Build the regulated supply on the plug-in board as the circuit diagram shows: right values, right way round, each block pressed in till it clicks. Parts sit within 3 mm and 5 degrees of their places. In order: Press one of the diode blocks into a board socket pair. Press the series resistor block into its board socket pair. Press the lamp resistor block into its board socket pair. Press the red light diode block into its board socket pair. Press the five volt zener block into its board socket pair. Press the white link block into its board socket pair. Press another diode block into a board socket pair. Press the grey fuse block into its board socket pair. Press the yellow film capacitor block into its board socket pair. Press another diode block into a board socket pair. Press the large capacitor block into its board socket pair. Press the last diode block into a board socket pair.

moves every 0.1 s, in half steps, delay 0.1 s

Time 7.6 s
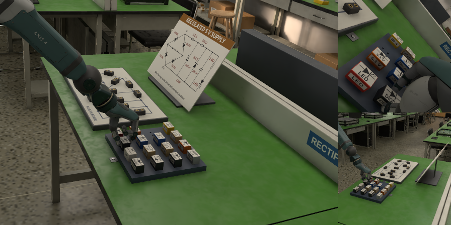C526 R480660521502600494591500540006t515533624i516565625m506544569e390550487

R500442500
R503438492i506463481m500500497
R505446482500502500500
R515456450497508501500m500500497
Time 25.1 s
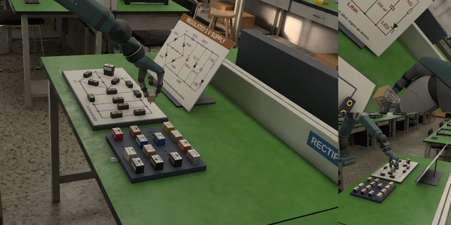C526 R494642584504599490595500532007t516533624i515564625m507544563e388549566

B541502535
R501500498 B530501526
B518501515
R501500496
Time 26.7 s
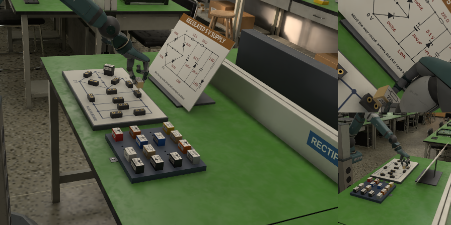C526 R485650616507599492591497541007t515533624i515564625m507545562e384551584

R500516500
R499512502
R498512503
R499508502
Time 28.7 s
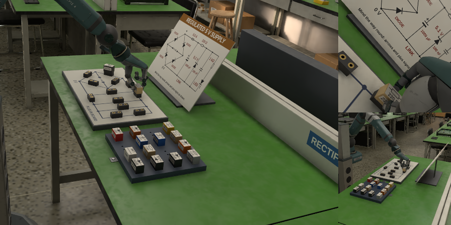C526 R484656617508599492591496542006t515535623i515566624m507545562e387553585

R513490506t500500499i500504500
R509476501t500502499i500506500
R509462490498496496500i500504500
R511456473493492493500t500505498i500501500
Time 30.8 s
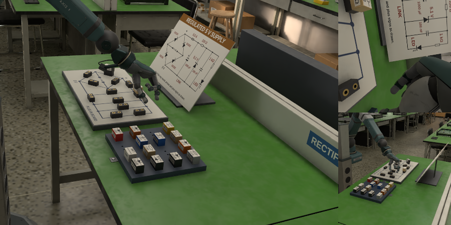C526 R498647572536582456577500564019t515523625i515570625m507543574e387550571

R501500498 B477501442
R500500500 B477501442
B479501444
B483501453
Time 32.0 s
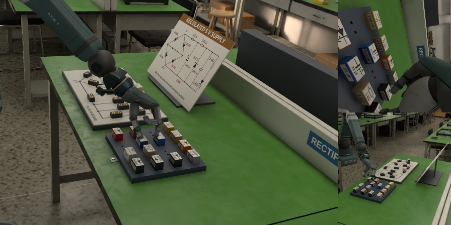C526 R498647513523582448592500539019t515523625i515570625m507543574e392551544

R507534504500498500500
R505540503
R503542502
R502540501t500506500i500495500
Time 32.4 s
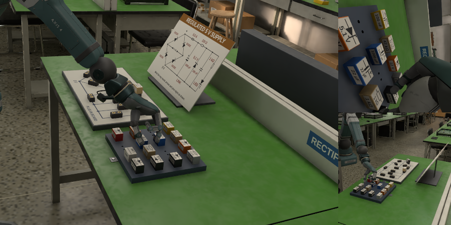C526 R499654514523582448592500540019t515523625i515570625m507543574e395553543

R500530500
R499520502t500505500i500494500
Rt500505500i500494500
Rt501500500i500498500
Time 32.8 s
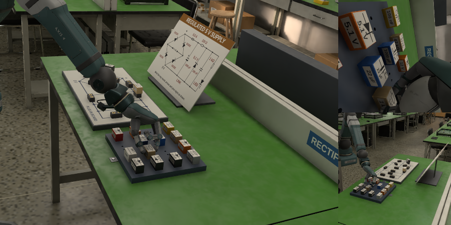C526 R499660514523582448592500540012t515528625i515566626m507543574e398556542

Rt502515495i503485495m500500498
Rt504530488i506471487m500500497
Rt505540480i508462479m500500497
R500500500i508463480m500500497
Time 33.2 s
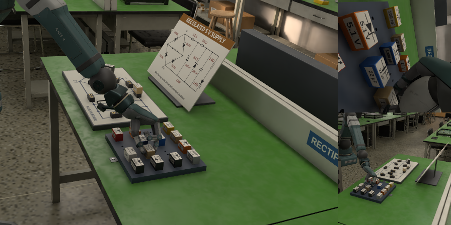C526 R499660514523582448591500540009t515530624i515563625m507544573e399556542

R500498500t505540480i508462479m500500497
R500490500m500500497
R500476500m500500497
R500454500
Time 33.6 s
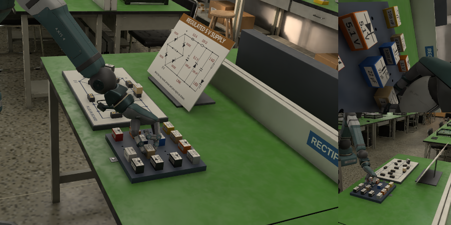C526 R499660514523582448591500540008t515531624i515563625m507544569e398555542

R502438501t505539480m500500497
R508440506498498499500
R520448513498496499500m500500497
R545460530497490501500
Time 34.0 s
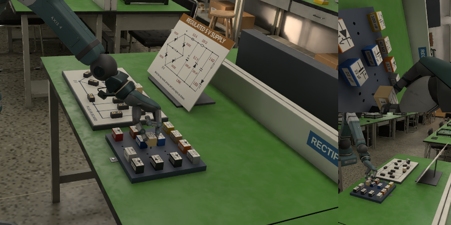C526 R500648515524582448591500541008t515531624i515563625m507544565e393551544

R567470548497486501500
R579484558497484501500m500501499
R580494561497484501500
R563500550497488501500
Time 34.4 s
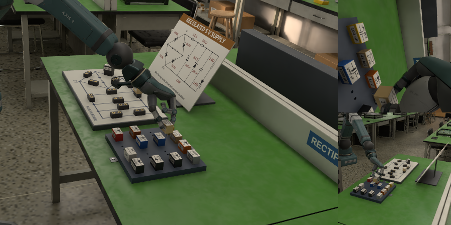C526 R513642523528581448587501549008t515531624i515563625m507544564e398555546

R544500535498492499500
R521500519
R506500509
hold
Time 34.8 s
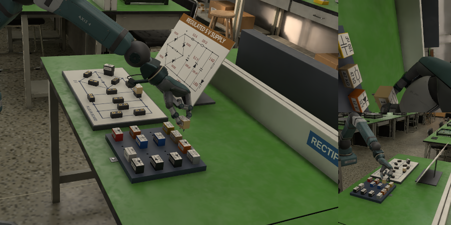C526 R523642530531580449584502554008t515531624i515563625m507545563e405560548

hold
hold
B497500503
B491500507
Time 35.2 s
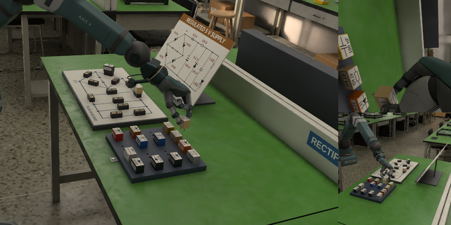C526 R523642531531580449584502554008t515531624i515563625m507545563e405560548

B484500514
B478500520
B471499526
R502500501 B465499531
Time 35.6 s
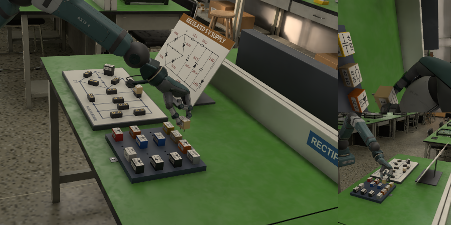C526 R523642530533580450582502557008t515531624i515563625m507545563e404560544

B460498535
R500500500 B455498539
B449498542
B444497545
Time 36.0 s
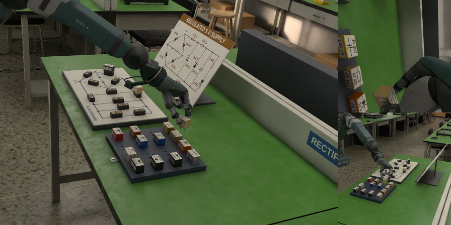C526 R523642531538580454576502565008t515531624i515563625m507545563e403560533

B440497549
B437497551
R499500502 B434496553
R499500502500498500500 B431496556
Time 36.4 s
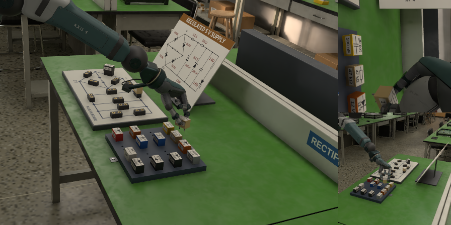C526 R522642531544580460565502576008t515531624i515563625m507545563e404560516

B428496556
R501500498500500500500 B427496557
B426495559
B425495559
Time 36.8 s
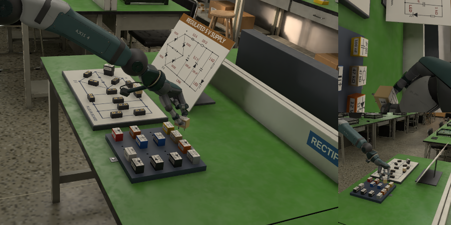C526 R522642531551580468551502586008t515531624i515563625m507545563e408560496

B425495557
B427496556
B428496556
B430496556
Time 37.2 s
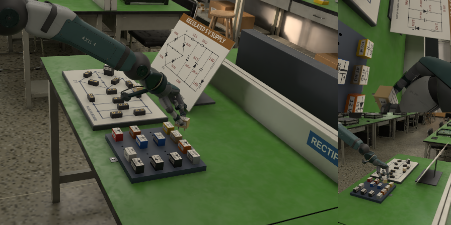C526 R522642530556580478535502594008t515531624i515563625m507545563e416560475

B432496554
B435496550
B438497548
B442497544
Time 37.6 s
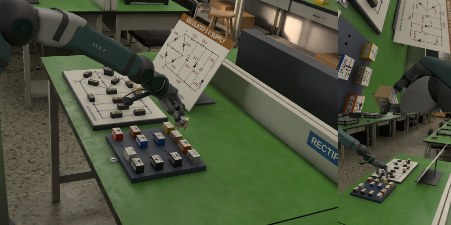C526 R522642530558580487519502598008t515531624i515563625m507545563e426560458

B447497541
B452497538
B457498533
R502500501 B463498527
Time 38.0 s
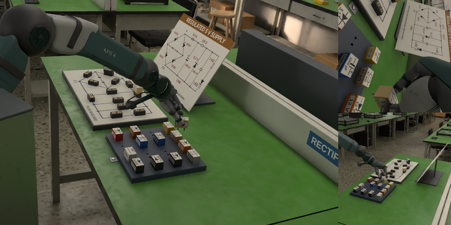C526 R521642530560580494506502600008t515531624i515563625m507545563e436560446

B469498523
B475499518
R501500498 B481499511
B488499507
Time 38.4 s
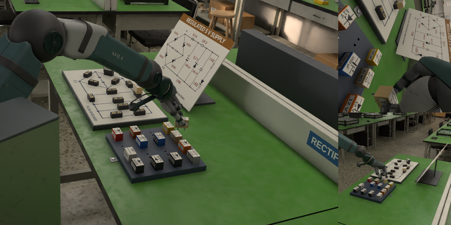C526 R522642529560580498500502600008t515531624i515563625m507545563e443560440

B494499504
hold
hold
hold
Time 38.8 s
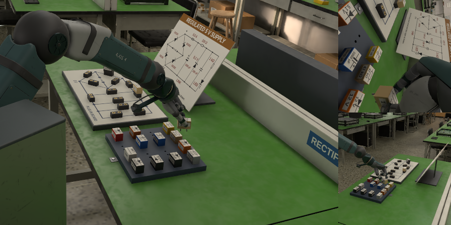C526 R523642528560580499499502600008t515531624i515563625m507545563e445560438

R488500514500496500500 B500500500
R475500534498492499500
R457500560498486496500
R441500581498480496500
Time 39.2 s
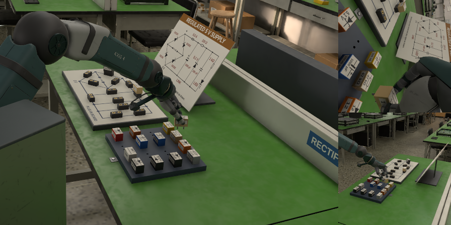C526 R520642533561580501495503600008t515531624i515563625m507545563e445561439

R431500591499478494500
R430500593499478494500
R429500594499478494500
R429500594497478493500
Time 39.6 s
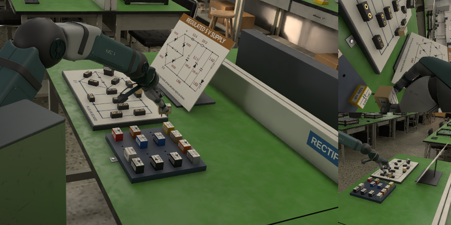C526 R507642553563577509480505598008t515531624i515563625m507545563e442566447

R430500593498480496500
R434500588499482494500
R446502570501486496500
R463500548499490497500
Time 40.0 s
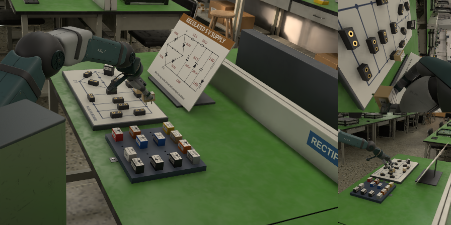C526 R493642572564575517466508594008t515531624i515563625m507545563e438576458

R482498524
R492500509
hold
hold
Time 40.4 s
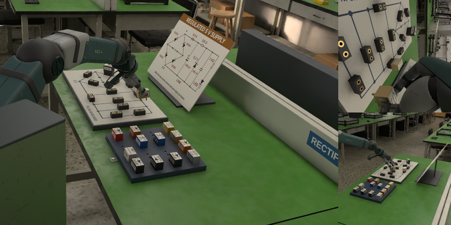C526 R490642577564575518463509593008t515531624i515563625m507545563e437581461

R496504502501498498500
R492512504
R488520507501498498500
R487526508501496498500
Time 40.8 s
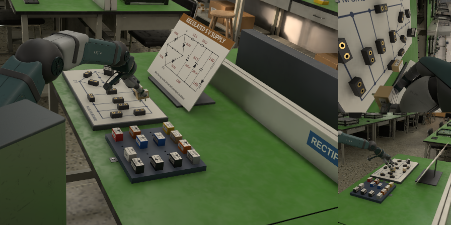C526 R489644578564574520462508592008t515531624i515563625m507545563e437581462

R490530508
R492530504501498498500
R496524502
R497518501
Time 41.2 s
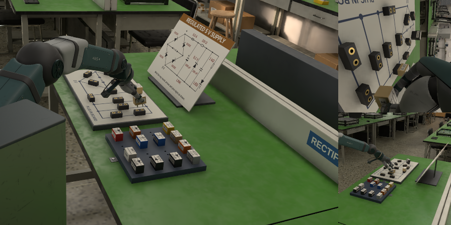C526 R487650579565573521461508592008t515531624i515563625m507545563e436583463

R500516500
R500514500
R503514499
R503516499
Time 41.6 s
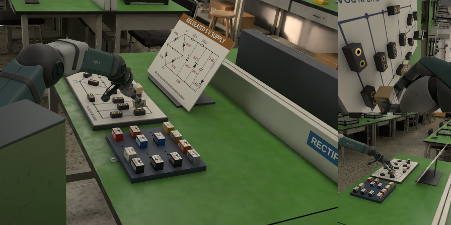C526 R487653579565573521461508592008t515531624i515563625m507545563e437584464

hold
R501504498
hold
hold
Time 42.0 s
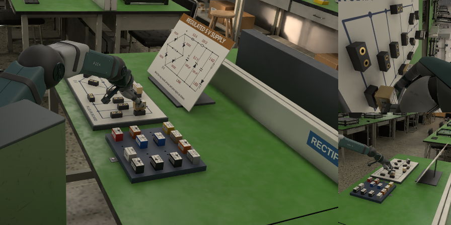C526 R488654579565573521461508592008t514531624i515563625m507545563e437585464

R504522498t507543476i509458474
R507540497500502500500t507546473i510455471
R507554497t508547472i510455470
R505562496
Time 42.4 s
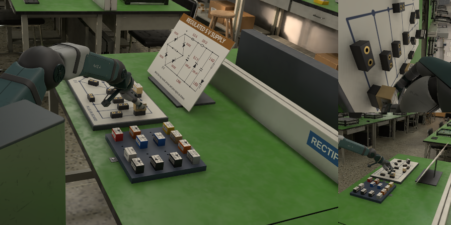C526 R488656579565573522461506592008t513531624i515563625m507545563e437586464

R506560499
R503550502
R502522504
R501500506
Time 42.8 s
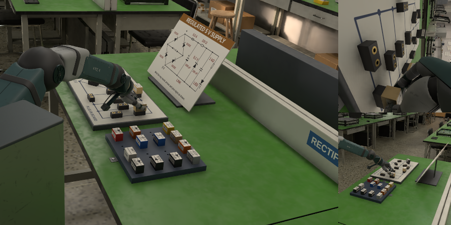C526 R488658578565572523462506592007t510533623i515564624m507545563e437586464

R499496504
hold
hold
R500500500500500500500
